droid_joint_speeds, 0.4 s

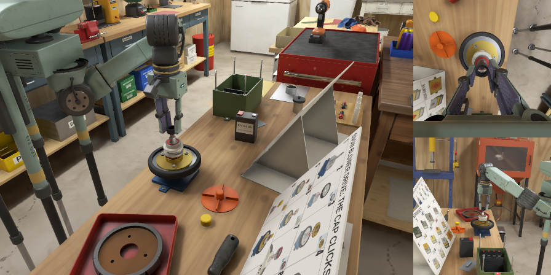R joints -43 113 67 110 60 102 28, 604 -133 178, 0 0 -100, -97 24 0, 26. Torso joints 609. Base. Camera 856 -794 570, -20 83 -53, 98 22 -2

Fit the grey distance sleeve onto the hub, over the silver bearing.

[-0.01, -0.02, 0.02, 0.04, 0.02, -0.03, -0.01, 1.00, 0.000, 0.000, 0.000, 0.000]
